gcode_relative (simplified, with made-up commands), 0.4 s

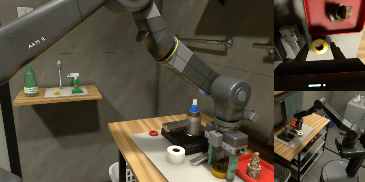R 553 -451 33, 0 0 -100, -61 -79 -1, 64. Camera -60 -506 410, 85 46 -26, 48 -88 1

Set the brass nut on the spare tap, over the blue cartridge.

G91 G1 X-0.1 Y0.9 Z-7.3
